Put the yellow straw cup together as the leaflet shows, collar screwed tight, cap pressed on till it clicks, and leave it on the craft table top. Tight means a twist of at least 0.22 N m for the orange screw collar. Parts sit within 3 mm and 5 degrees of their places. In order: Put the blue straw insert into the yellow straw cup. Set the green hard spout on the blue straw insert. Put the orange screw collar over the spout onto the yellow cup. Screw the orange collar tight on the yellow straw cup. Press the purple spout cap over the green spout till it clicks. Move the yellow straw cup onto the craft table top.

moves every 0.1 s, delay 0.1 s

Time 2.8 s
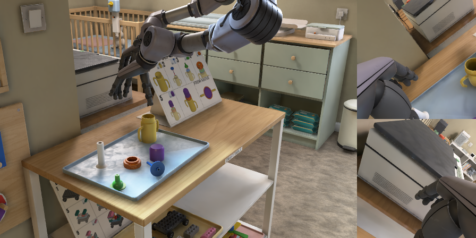C522 R448610654500600500420500560096t515488623i526605624m505606625r484606622l460602603e542525638 L464600538500600500580500440096t515512623i526395624m505394625r484394622l460398603e540529468

hold
R496495504501501502500 L497497503499504500500
R491488510502503505500 L493493507498510500500
R484480517503504508500 L487488512497516501500
R481475522503505511500 L485484516496522501500
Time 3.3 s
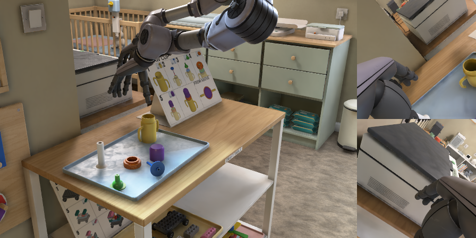C522 R445607657495600502421495562096t515488623i526605624m505606625r484606622l460602603e542525637 L463598539500600498575499434096t515512623i526395624m505394625r484394622l460398603e537529468

R479470526504506513500 L483479520495527501500
R479468526504507514500 L483477520495529501500
R479465526504507515500 L483474520496531501500
R481464526503506516500 L484473518497531501500
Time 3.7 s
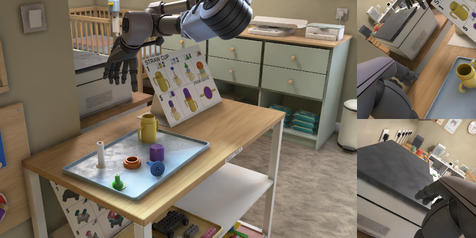C522 R436594668478597508429478567096t515488623i526605624m505606625r484606622l460602603e542525639 L456590547496600492545495411096t515512623i526395624m505394625r484394622l460398603e523526469

R484465526503506516500 L485471517498531502500
R485465526503506517500 L486470516499531503500
R486463527502506520500 L487468515500532504500
R488462527501505523500 L488467513502533504500
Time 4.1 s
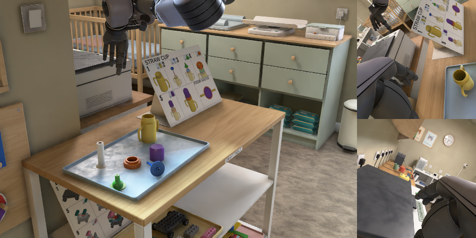C522 R428579679456589515443460572096t515488623i526605624m505606625r484606622l460602603e543525640 L450578554488599493501493400096t515512623i526395624m505394625r484394622l460398603e508522472

R493469523499503524500 L489468512504533504500
R497477518497501525500 L489467511506533505500
R502488510495497524500 L489465509508533505500
R504496500493493523500 L490465507509532505500
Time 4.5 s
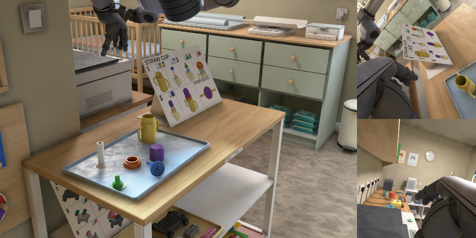C522 R425567688430570515462445574096t515488623i526605624m505606625r484606622l460602603e546528642 L445564560481598507456498410096t515512623i526395624m505394625r484394622l460398603e497518477

R505501491492489521500 L490466505510531506500
R504500484491486518500 L491470504511528506500
R503498481492486515500e507507500 L493478503509521504500
R501494485495488510500e502505492 L496487502506512502500
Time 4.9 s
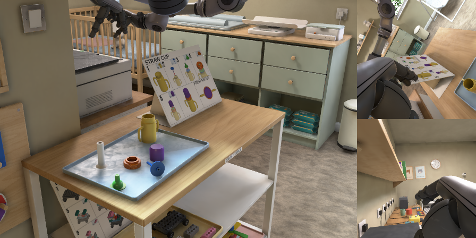C522 R425565682413548496465444575096t515488623i526605624m505606625r484606622l460602603e550533644 L441550562480594529423504436096t515512623i526395624m505394625r484394622l460398603e490515481

R500492488497490506500 L499493501503506501500
R499491490497492505500 L499495500502505501500
R498491490497492505500 L499495501502505501500
R497487488497489505500 L499496500502504501500
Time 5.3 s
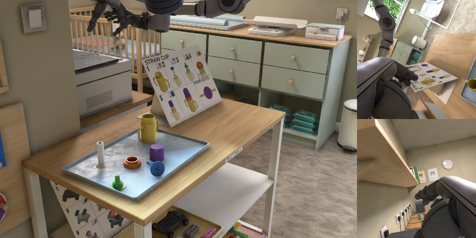C522 R425562677410539481460444572096t515488623i526605624m505606625r484606622l460602603e551535642 L441547563482592536417505445096t515512623i526395624m505394625r484394622l460398603e487515484

R495478483496485506500
R495473481494481505500
R496475482493480502500
R498481485492481497500
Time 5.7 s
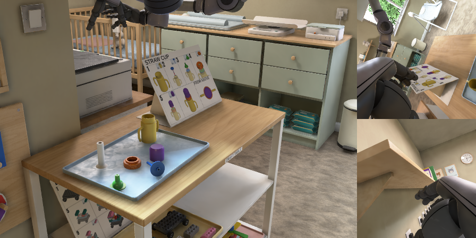C522 R424553669414531459449445566096t515488623i526605624m505606625r484606622l460602603e550533643 L440546563482591538415505447096t515512623i526395624m505394625r484394622l460398603e487515484

R500488486491483494500
R502493485490484491500 L500500500
R504496484489485489500
R505497480487486487500
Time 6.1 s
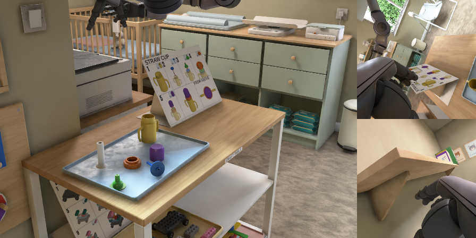C522 R424548662430531436429459558096t515488623i526605624m505606625r484606622l460602603e547529645 L440546563482591538415505447096t515512623i526395624m505394625r484394622l460398603e487515484

R506496475486485486500
R506494473488486485500
R506493473489487485500
R506493475491489487500
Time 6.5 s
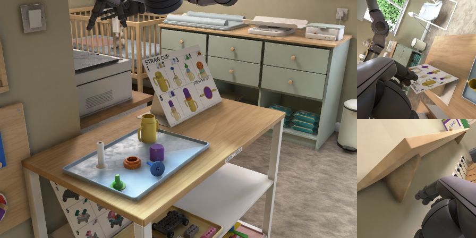C522 R428546652450530418413484547096t515488623i526605624m505606625r484606622l460602603e545527643 L440546563482591538415505447096t515512623i526395624m505394625r484394622l460398603e487515484

R505494480493492490500
R503496488496495493500
R502498494
hold
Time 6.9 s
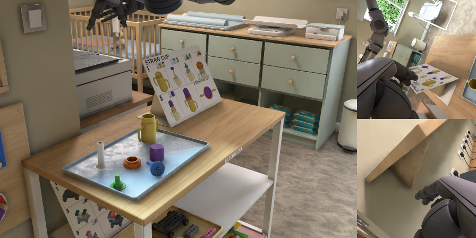C522 R430544644463528411408500539096t515488623i526605624m505606625r484606622l460602603e543526640 L440546563482591538415505447096t515512623i526395624m505394625r484394622l460398603e487515484

R500500500
hold
hold
B498501500
B490502500
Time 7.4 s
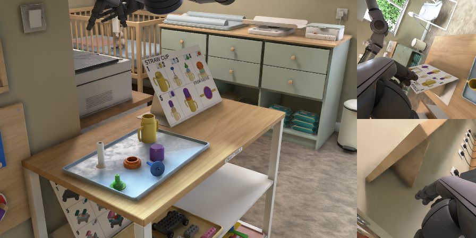C522 R430544644463528411408500538096t515488623i526605624m505606625r484606622l460602603e543525640 L440546563482591538415505447096t515512623i526395624m505394625r484394622l460398603e487515484

B478505500
B465508500
B454511500
B445513500
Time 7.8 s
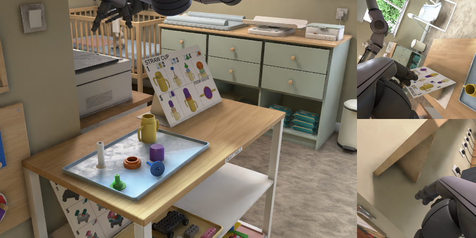C522 R436544636463528411408500538096t515488623i526605624m505606625r484606622l460602603e548525634 L447546556482591538415505447096t515512623i526395624m505394625r484394622l460398603e492515478

B439515501
B436516501
B433516500
B434516500
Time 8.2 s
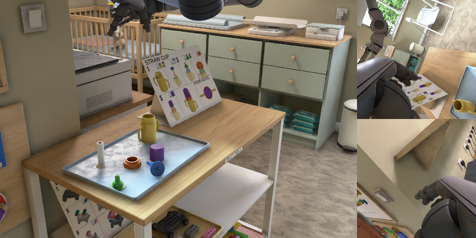C522 R453544616463528411408500538096t515488623i526605624m505606625r484606622l460602603e564525615 L463546535482591537415505447096t515512623i526395624m505394625r484394622l460398603e508515459

B439514500
B446513501
B454511500
B465508500
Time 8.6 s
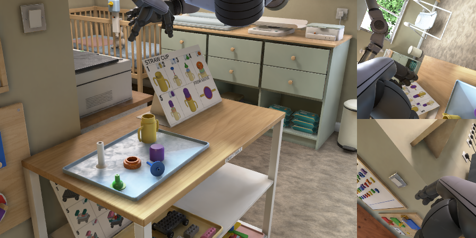C522 R469544596463528411408500538096t515488623i526605624m505606625r484606622l460602603e580525595 L480546516482591537416506447096t515512623i526395624m505394625r484394622l460398603e525515439

B477505500
B490502500
hold
hold
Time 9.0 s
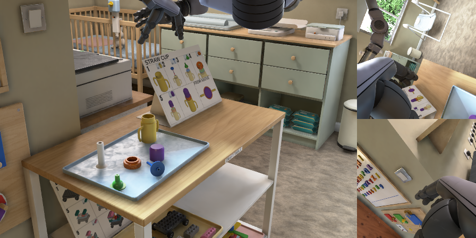C522 R475544590463528411408500538096t515488623i526605624m505606625r484606622l460602603e588525587 L485546510482591538415505447096t515512623i526395624m505394625r484394622l460398603e532515430

hold
L500500500
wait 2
L501501498502500501500
L501502497505500502500
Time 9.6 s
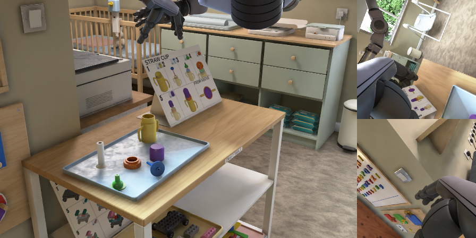C522 R475544590463528411408500538096t515488623i526605624m505606625r484606622l460602603e587525587 L485546510482591538415505447096t515512623i526395624m505394625r484394622l460398603e532515431

L501503495507500503500
L501502496507500504500
L501502496506500503500
L501502497504500502500
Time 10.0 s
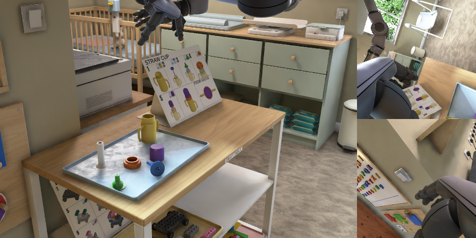C522 R475544590463528411408500538096t515488623i526605624m505606625r484606622l460602603e587525587 L486547509479587545415506447096t515512623i526395624m505394625r484394622l460398603e534508424

L500501499503500501500
L500500500
hold
hold
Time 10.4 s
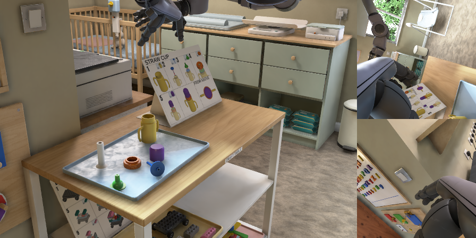C522 R475544590463528411408500538096t515488623i526605624m505606625r484606622l460602603e587525587 L486547508477584549415507448096t515512623i526395624m505394625r484394622l460398603e534504422

Lm500501500
Lm500515500r501508501l500501501
Lm500547485r503538496l504520506
Li500501500m500554465r505562470l511551497
Lm500540454r504552450l512560470
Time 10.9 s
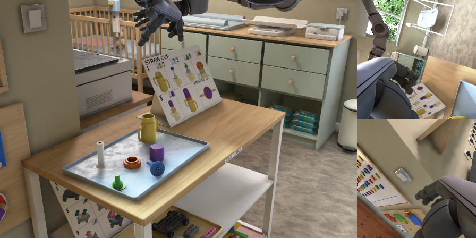C522 R475544590463528411408500538096t515488623i526605624m505606625r484606622l460602603e588525587 L486547508477584549415507448092t515512623i526395624m505416623r485409623l462404606e534504422

Lm500516466r501525455l507538452
Lr500504475l502513465
Lm500501495l500501486
Lr500499496l500500495
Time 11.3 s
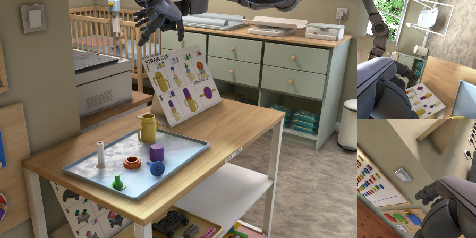C522 R475544590463528411408500538096t515488623i526605624m505606625r484606622l460602603e588525587 L486547508477584549415507448072t515512623i526396624m505456576r489461570l473463565e534504422

R500501500 L500501500
R500503500e500503500 L500503500r500500499e500503500
R500507500e500507500 L500507500l500499499e500507500
R500511500e500512500 L500511500e500511500
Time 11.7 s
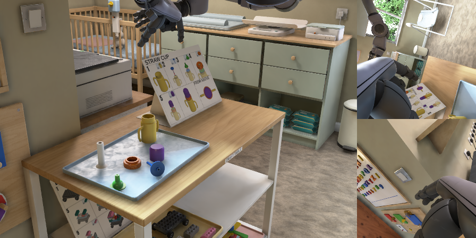C522 R475545590463528411408500538096t515488623i526605624m505606625r484606622l460602603e588526587 L486548508477584549415507448072t515512623i526396624m505456575r489460566l473463560e534504422

R500515500e500516500 L500514500e500515500
R500518500e500519500 L500518500e500518500
R500521500e500520500 L500521500e500521500
R500524500e500521501 L500525500e501524501
